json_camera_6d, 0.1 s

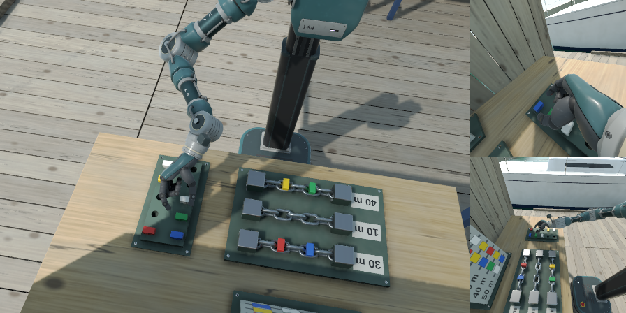R -150 128 944, 14 98 13, -98 15 -15, 29, tips 15 17 124, 15 77 125, 7 44 74, -10 41 66, -22 39 59. Base. Camera 986, 5 -52 -85
{"arm": {"position": [-0.150, 0.128, 0.944], "rotation": [0.166, 0.107, -0.980, -0.977, 0.154, -0.149], "gripper": 0.029, "thumb": [0.015, 0.017, 0.124], "index": [0.015, 0.077, 0.125], "middle": [0.007, 0.044, 0.074], "ring": [-0.010, 0.041, 0.066], "little": [-0.022, 0.039, 0.059]}, "base": [0.000, 0.000, 0.000]}

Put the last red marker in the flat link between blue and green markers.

{"arm": {"position": [-0.204, 0.152, 0.940], "rotation": [0.029, 0.179, -0.983, -0.999, -0.035, -0.036], "gripper": 0.029, "thumb": [0.015, 0.016, 0.124], "index": [0.015, 0.077, 0.125], "middle": [0.007, 0.044, 0.074], "ring": [-0.010, 0.041, 0.065], "little": [-0.021, 0.039, 0.059]}, "base": [0.000, 0.000, 0.000]}
